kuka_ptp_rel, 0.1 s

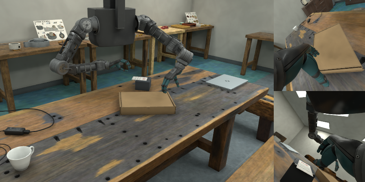R joints 15 45 -112 131 -102 -60 100, 137 50 152, 59 63 -51, 34 37 86, 26, tips 15 26 124, 21 67 125, 4 67 126, -13 68 121. L joints 60 23 -58 67 83 -82 -62, 592 93 138, 0 14 -99, 11 98 14, 96, tips 15 10 124, 21 -104 125, 5 -104 125, -12 -105 121. Torso joints 338. Base. Camera 1699 -915 711, -77 52 -38, 55 83 3

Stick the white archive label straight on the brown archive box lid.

R: PTP_REL {A1 -0.06, A2 -0.81, A3 0.08, A4 -2.53, A5 -0.73, A6 -0.53, A7 1.94}
R: GRIP(26.1)
L: GRIP(95.6)
